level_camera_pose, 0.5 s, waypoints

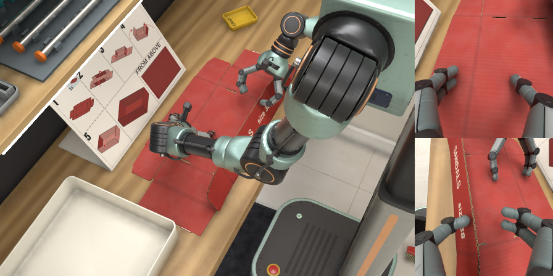R 70 1130 907, -50 74 -45, -78 -17 60, 48, tips 0 -31 133, 12 34 134, -12 34 134. L -101 1180 849, 26 72 65, 90 7 -43, 90, tips 0 54 146, 12 -50 147, -12 -55 146. Base. Camera 1202, -4 82 56, 100 5 0
R517783477450574455422483560048t500500500i500500500m500500500 L475795462526572565590507457090t500500500i500500500m500500500 B500500500

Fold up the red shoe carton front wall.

R531782468462575446415494552051t500496500 L474790462526573563590506456090i500497499m500502500 B499500500
